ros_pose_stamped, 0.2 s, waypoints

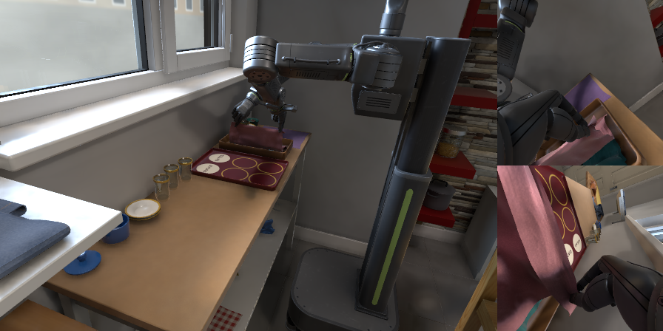R 582 -72 110, 53 0 -85, -1 100 0, 0, tips 13 29 105, 14 41 105, 5 38 53, -9 36 47, -18 35 42. L 382 -71 123, 0 -13 -99, -4 99 -13, 0, tips 12 -31 105, 14 -42 105, 5 -38 53, -8 -36 47, -18 -35 43. Base. Camera 114 1102 514, 29 -86 -43, -94 -34 5
right_pose: {position: {x: 0.5817, y: -0.0723, z: 0.1100}, orientation: {x: -0.003, y: 0.962, z: -0.001, w: 0.275}}
right_gripper: {position: 0.0000}
right_thumb: {thumb_x: 0.0125, thumb_y: 0.0289, thumb_z: 0.1047}
right_index: {index_x: 0.0144, index_y: 0.0405, index_z: 0.1047}
right_middle: {middle_x: 0.0052, middle_y: 0.0381, middle_z: 0.0526}
right_ring: {ring_x: -0.0088, ring_y: 0.0358, ring_z: 0.0469}
right_little: {little_x: -0.0183, little_y: 0.0348, little_z: 0.0425}
left_pose: {position: {x: 0.3824, y: -0.0713, z: 0.1229}, orientation: {x: 0.019, y: -0.998, z: 0.067, w: 0.001}}
left_gripper: {position: 0.0000}
left_thumb: {thumb_x: 0.0120, thumb_y: -0.0312, thumb_z: 0.1055}
left_index: {index_x: 0.0141, index_y: -0.0422, index_z: 0.1052}
left_middle: {middle_x: 0.0054, middle_y: -0.0377, middle_z: 0.0530}
left_ring: {ring_x: -0.0083, ring_y: -0.0357, ring_z: 0.0469}
left_little: {little_x: -0.0183, little_y: -0.0353, little_z: 0.0428}
base: {forward: 0.0000, left: 0.0000, turn_left: 0.000}

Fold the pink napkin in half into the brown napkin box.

right_pose: {position: {x: 0.5818, y: -0.0565, z: 0.0943}, orientation: {x: -0.003, y: 0.961, z: 0.000, w: 0.276}}
right_thumb: {thumb_x: 0.0146, thumb_y: 0.0483, thumb_z: 0.0971}
right_index: {index_x: 0.0186, index_y: 0.0217, index_z: 0.0950}
right_middle: {middle_x: 0.0052, middle_y: 0.0381, middle_z: 0.0525}
right_ring: {ring_x: -0.0085, ring_y: 0.0356, ring_z: 0.0471}
right_little: {little_x: -0.0179, little_y: 0.0344, little_z: 0.0427}
left_pose: {position: {x: 0.3813, y: -0.0564, z: 0.1074}, orientation: {x: 0.019, y: -0.999, z: 0.051, w: 0.002}}
left_gripper: {position: 0.0006}
left_thumb: {thumb_x: 0.0152, thumb_y: -0.0543, thumb_z: 0.0958}
left_index: {index_x: 0.0184, index_y: -0.0222, index_z: 0.0954}
left_middle: {middle_x: 0.0055, middle_y: -0.0375, middle_z: 0.0532}
left_ring: {ring_x: -0.0088, ring_y: -0.0351, ring_z: 0.0474}
left_little: {little_x: -0.0180, little_y: -0.0353, little_z: 0.0428}
base: {forward: 0.0000, left: -0.0001, turn_left: 0.000}
